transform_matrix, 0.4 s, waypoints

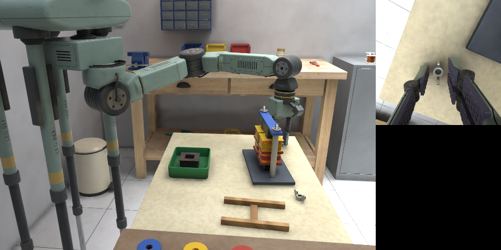R 727 252 23, 0 0 -100, -68 -73 0, 29. Base. Camera 886 -757 429, -42 84 -33, 90 44 -1
matrix: 0.730 -0.684 -0.004 0.727 -0.684 -0.730 0.000 0.252 -0.003 0.003 -1.000 0.023; gripper: 0.029
base: 0.000 0.000 0.000

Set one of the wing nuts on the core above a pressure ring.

matrix: 0.729 -0.684 -0.003 0.727 -0.684 -0.729 -0.001 0.252 -0.002 0.003 -1.000 0.021; gripper: 0.007
